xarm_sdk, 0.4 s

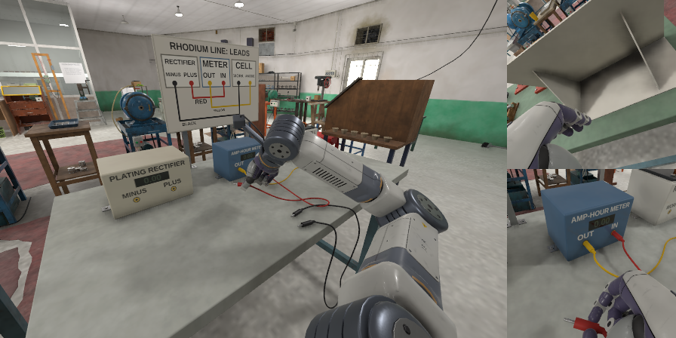R 413 -477 60, 43 27 -86, 37 -92 -10, 1, tips 18 34 106, 19 56 108, 6 44 65, -10 41 58, -21 41 53. L 378 393 177, 0 0 -100, -100 0 0, 96, tips 15 12 123, 21 -106 124, 4 -106 125, -13 -107 122, -28 -104 102. Head -55 23. Camera 103 -76 334, 52 -75 -39, -82 -57 0
right.set_servo_cartesian([413.0, -477.1, 60.1, -173.1, -29.7, 18.5])
right.set_gripper_position(5)
right.move_thumb(17.7, 34.5, 106.0)
right.move_index(18.6, 56.3, 108.1)
right.move_middle(6.3, 43.8, 65.1)
right.move_ring(-9.9, 40.7, 58.0)
right.move_little(-21.3, 40.6, 52.7)
left.set_servo_cartesian([377.9, 393.1, 176.7, -180.0, 0.1, -90.0])
left.set_gripper_position(850)
left.move_thumb(15.0, 12.0, 123.1)
left.move_index(21.1, -105.6, 124.2)
left.move_middle(4.0, -106.2, 125.3)
left.move_ring(-12.6, -106.9, 121.5)
left.move_little(-28.2, -104.4, 102.2)
head.move(-55.2, 23.2)

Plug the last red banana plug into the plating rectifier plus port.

right.set_servo_cartesian([486.9, -391.5, 64.4, -164.0, -28.6, -5.7])
right.set_gripper_position(0)
right.move_thumb(18.6, 41.0, 102.9)
right.move_index(19.5, 49.7, 104.0)
right.move_middle(6.3, 44.8, 62.8)
right.move_ring(-10.1, 42.0, 56.6)
right.move_little(-21.2, 41.1, 51.6)
left.set_servo_cartesian([378.1, 393.3, 176.4, -180.0, 0.0, -90.0])
